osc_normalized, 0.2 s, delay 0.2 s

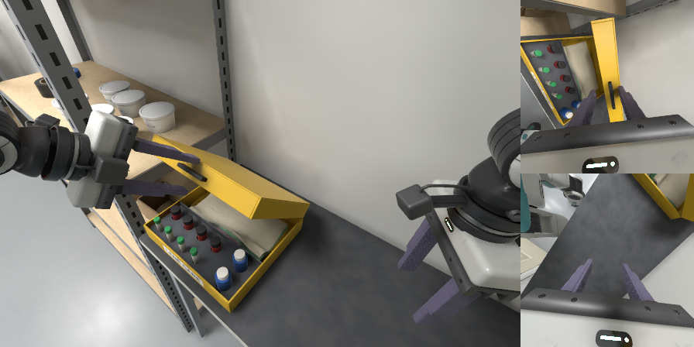R 335 -222 173, 0 0 -100, 100 -8 0, 69. L 494 162 244, 53 -58 -62, 50 -38 78, 53. Base. Head 3 41. Camera 150 5 554, 75 4 -66, 5 -100 0

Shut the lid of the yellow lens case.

[0.000, 0.000, 0.000, 0.000, 0.000, 0.000, -0.08, -0.059, 0.046, -0.132, -0.018, 0.044, -0.045, 0.09, 0.000, 0.000, 0.000, 0.000, 0.000]
